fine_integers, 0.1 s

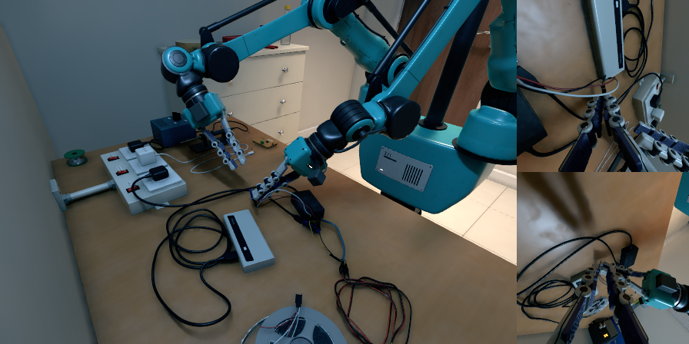R 676 -160 104, -22 58 -78, -67 49 56, 15. L 663 -74 46, 54 -43 -72, 73 -18 66, 3. Camera 989 329 429, -52 -67 -53, -79 61 1
67610,-15996,10367,-11847,26794,10258,1497,66256,-7416,4571,19605,13700,2770,329

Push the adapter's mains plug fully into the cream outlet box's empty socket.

67611,-16011,10363,-11843,26794,10256,1494,65843,-7570,4598,19798,11077,4587,1
